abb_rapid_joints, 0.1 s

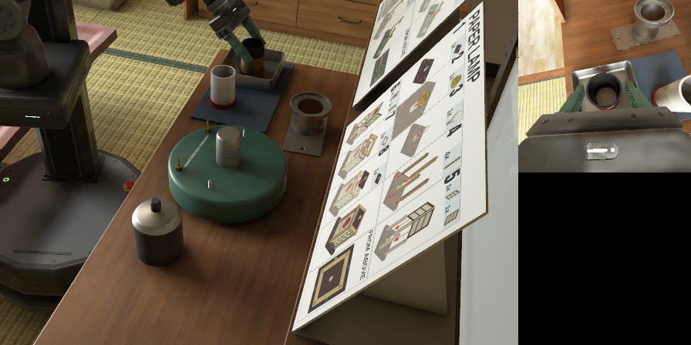R joints -101 41 107 -105 22 -49, 11 579 80, 25 63 -73, 93 -37 0, 75. Torso joints 364. Camera 1293 582 849, -74 2 -68, -2 100 5
MoveAbsJ [-101.4,41.1,106.7,-104.5,22.5,-49.0], vmax, fine, tool0;
g_MoveTo 74.7;
Set_torso [364.4];

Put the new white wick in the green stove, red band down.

MoveAbsJ [-101.8,40.1,106.8,-102.2,22.5,-51.1], vmax, fine, tool0;
